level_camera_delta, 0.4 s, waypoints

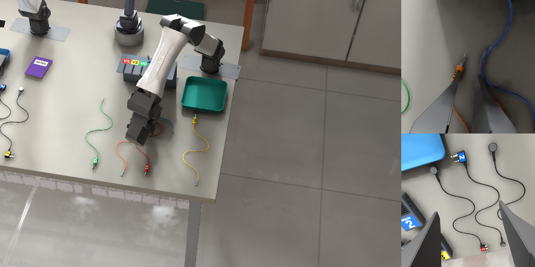R -545 1426 1414, 2 100 0, 98 -2 -21, 75. L -86 1517 1368, -18 83 53, 96 27 -9, 22. Camera 1553, 4 77 64, 100 -6 0

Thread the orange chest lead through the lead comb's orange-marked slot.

R500500500 L480506508500476470500
